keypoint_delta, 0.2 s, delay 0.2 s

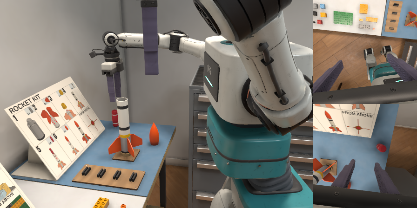R -198 408 1185, 0 100 -1, 26 0 97, 56. L -13 118 568, 0 100 0, -1 0 100, 128. Base. Camera 590, -1 35 93, 100 3 0

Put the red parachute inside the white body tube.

R481553569506499499493499502 L500500500 B500500500
